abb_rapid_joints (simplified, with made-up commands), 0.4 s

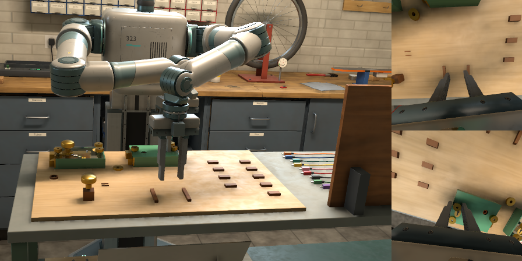R joints 81 9 -87 115 -97 95 95, 440 56 942, 0 -1 -100, 18 -98 1, 31. L joints 100 7 -113 71 -73 73 -114, 693 -4 949, 0 0 -100, -11 99 0, 43. Torso joints 724. Base. Camera 2021 -291 1481, -93 24 -28, 23 97 7
T_ROB_R: MoveAbsJ [81.5,9.0,-87.1,115.1,-97.1,95.4,95.1], v10, fine, tool0;
T_ROB_R: g_MoveTo 30.9;
T_ROB_L: MoveAbsJ [99.9,6.9,-113.0,71.0,-73.4,72.7,-114.0], v10, fine, tool0;
T_ROB_L: g_MoveTo 43.4;
Set_torso [723.6];
Set_base [0.0,0.0,0.0];

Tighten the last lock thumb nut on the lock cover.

T_ROB_R: MoveAbsJ [83.4,9.3,-89.1,115.3,-96.1,92.6,35.2], v20, fine, tool0;
Set_base [0.1,-0.1,0.0];
